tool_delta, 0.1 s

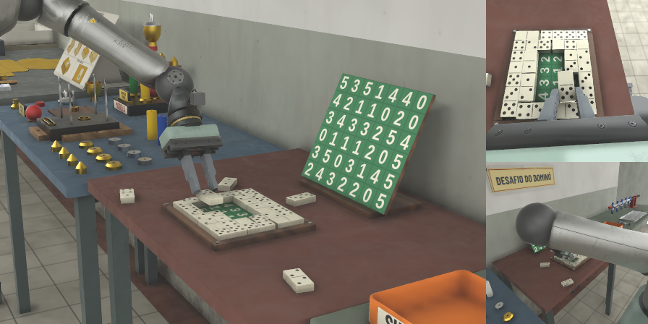R -74 423 1291, 29 76 -58, -85 -7 -51, 27. Base. Camera 475, 0 28 96, 100 0 0

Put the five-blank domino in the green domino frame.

R502508504497500503473
